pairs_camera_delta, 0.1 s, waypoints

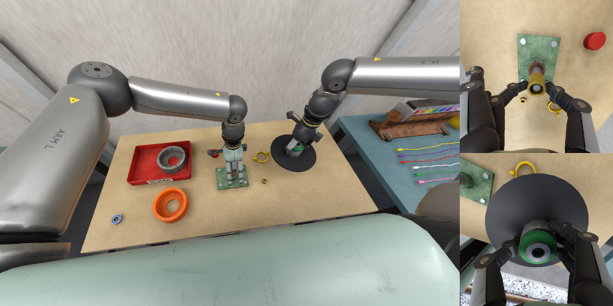R 269 -21 640, 0 55 83, 81 -49 32, 51, tips 0 -32 144, 23 26 146, 0 36 147, -23 27 146. L 11 49 684, 0 56 83, -13 -82 55, 25, tips 0 22 145, 23 -89 140, 0 -20 147, -23 -86 141. Base. Head -7 56. Camera 739, 0 -55 -83

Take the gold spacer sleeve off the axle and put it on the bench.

R: position x=+0 y=-1 z=-2 rotation rx=+0.1 ry=-0.2 rz=-0.3 grip=-15 thumb thumb_x=+0 thumb_y=+34 thumb_z=-13 index index_x=+0 index_y=-16 index_z=-4 middle middle_x=+0 middle_y=-28 middle_z=-8 ring ring_x=+0 ring_y=-18 ring_z=-4 | L: position x=+0 y=-12 z=-19 rotation rx=+0.0 ry=+0.2 rz=+0.4 grip=-16 thumb thumb_x=+0 thumb_y=-5 thumb_z=-1 index index_x=+0 index_y=+3 index_z=+2 middle middle_x=+0 middle_y=+12 middle_z=-4 ring ring_x=+0 ring_y=+2 ring_z=+1 | base forward=+0 left=+0 turn_left=+0.0 | head pan=-0.1 tilt=-0.1
